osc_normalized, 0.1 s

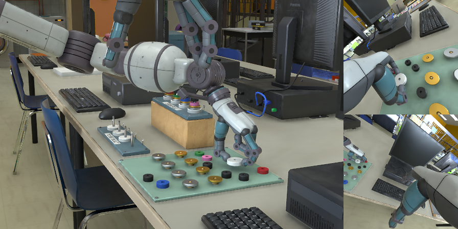R 585 -420 342, 0 0 -100, 100 0 0, 119, tips 21 -14 152, 30 130 154, 6 130 155. L 862 -21 14, 3 -2 -100, -59 81 -3, 22, tips 24 -28 133, 25 -87 135, 9 -55 80. Base. Camera 459 -1159 428, 19 95 -23, 98 -20 1

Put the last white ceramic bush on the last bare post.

[0.000, 0.000, 0.000, 0.000, 0.000, 0.000, -1.00, 0.000, 0.000, 0.000, 0.000, 0.000, 0.000, 0.000, 0.000, 0.000, -0.001, 0.006, 0.050, 0.000, 0.000, 0.000, 0.88, 0.000, 0.000, 0.000, 0.000, 0.000, 0.000, 0.000, 0.000, 0.000, 0.000, 0.000, 0.000]
